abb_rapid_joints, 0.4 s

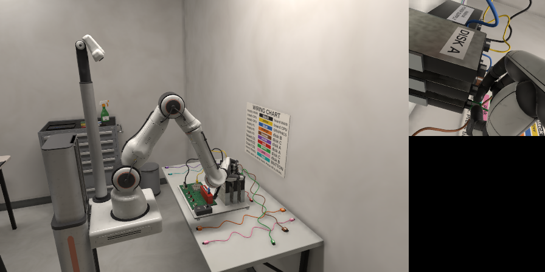R joints 5 29 128 -31 -75 -34, 690 115 177, 94 6 -33, -2 99 11, 0, tips 23 52 154, 27 80 158, 9 64 89, -15 61 79, -31 60 72. Torso joints 535. Base. Camera 27 -1048 814, 33 90 -29, 94 -35 -1
MoveAbsJ [5.0,29.1,128.3,-31.1,-75.0,-33.6], vmax, fine, tool0;
g_MoveTo 0.0;
Set_thumb [22.7,51.6,154.4];
Set_index [26.6,80.3,158.1];
Set_middle [9.4,64.0,89.1];
Set_ring [-14.8,61.4,78.8];
Set_little [-31.4,60.0,71.8];
Set_torso [535.1];
Set_base [0.0,0.0,0.0];

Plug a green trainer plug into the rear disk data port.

MoveAbsJ [4.6,28.3,128.6,-31.5,-72.8,-34.6], vmax, fine, tool0;
Set_thumb [30.7,72.5,143.5];
Set_index [29.9,58.2,143.9];
Set_middle [9.3,64.0,88.3];
Set_ring [-15.2,61.7,78.3];
Set_little [-31.3,59.8,71.2];
Set_base [0.0,-0.1,0.0];
